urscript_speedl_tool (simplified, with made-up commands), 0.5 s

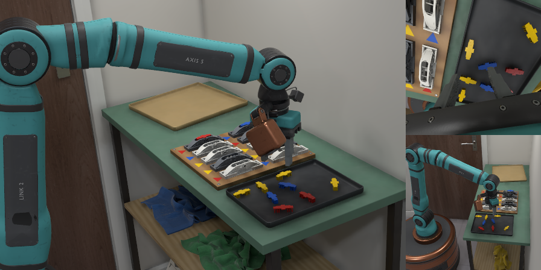R 117 685 1378, -1 100 1, 85 1 -52, 53. Camera 761, -4 40 91, 100 9 0

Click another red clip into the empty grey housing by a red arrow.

speedl(in_tool([-0.040, 0.136, 0.060, 0.01, 0.01, 0.52]), a=5)
rq_move(133)
